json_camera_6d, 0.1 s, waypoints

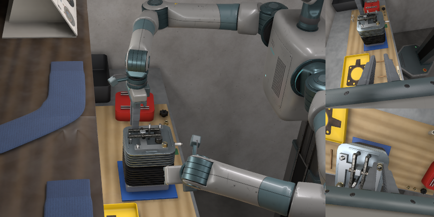R -100 55 1914, -7 82 57, -24 -57 78, 16. L 48 197 1570, -15 16 97, 99 -4 16, 24. Base. Camera 1394, 6 -81 -58
{"right": {"position": [-0.100, 0.055, 1.914], "rotation": [-0.968, 0.084, -0.237, -0.241, -0.573, 0.783], "gripper": 0.016}, "left": {"position": [0.048, 0.197, 1.570], "rotation": [-0.062, -0.986, 0.155, 0.986, -0.037, 0.160], "gripper": 0.024}, "base": [0.000, 0.000, 0.000]}

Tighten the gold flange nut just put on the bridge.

{"right": {"position": [-0.099, 0.055, 1.914], "rotation": [-0.983, -0.157, 0.097, 0.169, -0.563, 0.809], "gripper": 0.000}, "left": {"position": [0.049, 0.196, 1.570], "rotation": [-0.056, -0.988, 0.147, 0.986, -0.031, 0.164], "gripper": 0.024}, "base": [0.000, 0.001, 0.000]}
